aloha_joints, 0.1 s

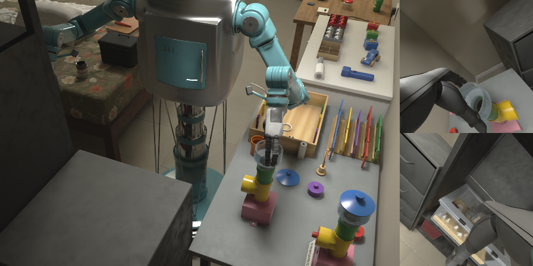R joints -21 53 31 130 53 -75 16, 360 -423 272, 0 0 -100, 100 0 0, 96, tips 15 -12 123, 21 106 124, 4 106 125. L joints 9 36 15 131 30 -101 24, 406 389 299, 1 0 -100, -97 -26 -1, 96, tips 16 10 123, 21 -104 125, 4 -104 125. Torso joints 394. Base. Camera 1320 453 1112, -73 -23 -64, -31 95 2
[0.155, 0.635, 0.260, 2.285, 0.531, -1.768, 0.426, 1.00, 0.016, 0.010, 0.123, 0.021, -0.104, 0.125, 0.004, -0.104, 0.125, -0.371, 0.929, 0.540, 2.261, 0.932, -1.310, 0.284, 1.00, 0.015, -0.012, 0.123, 0.021, 0.106, 0.124, 0.004, 0.106, 0.125, 0.394, 0.000, 0.000, 0.000]

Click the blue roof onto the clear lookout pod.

[0.199, 0.664, 0.258, 2.294, 0.567, -1.813, 0.448, 1.00, 0.016, 0.010, 0.123, 0.021, -0.104, 0.125, 0.004, -0.105, 0.125, -0.371, 0.929, 0.541, 2.261, 0.933, -1.311, 0.284, 1.00, 0.015, -0.012, 0.123, 0.021, 0.106, 0.124, 0.004, 0.106, 0.125, 0.394, 0.000, 0.000, 0.000]
